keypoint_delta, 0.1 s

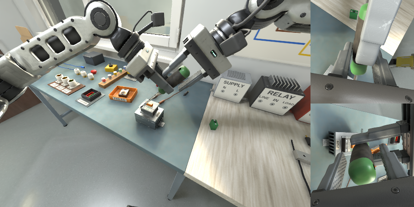R 54 159 275, -67 74 7, -74 -67 8, 54. L 39 178 277, 70 71 -8, -11 0 -99, 31. Base. Head 6 42. Camera 399, 0 67 74, 100 0 0

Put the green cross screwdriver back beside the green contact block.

R500500500497497500503503500 L500500500503500531497500469
